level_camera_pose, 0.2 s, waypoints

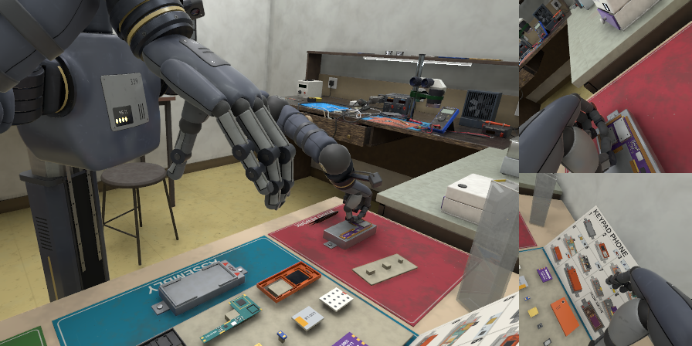R -29 127 325, 0 100 0, 93 0 -36, 96, tips 15 -12 123, 21 106 124, 4 106 125, -13 107 122, -28 104 102. L 282 434 830, 3 100 1, -75 3 -66, 0, tips 17 -35 106, 19 -54 108, 7 -43 74, -10 -40 66, -21 -39 60. Base. Camera 1242, 2 35 94, 100 -4 0
R493532331500600500593500464096t500500500i500500500m500500500r500500500l500500500 L570609457503600501425503434000t500500500i500500500m500500500r500500500l500500500 B500500500

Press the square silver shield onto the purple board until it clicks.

L570610457503600501425503434000t500498500i500503500r500500499
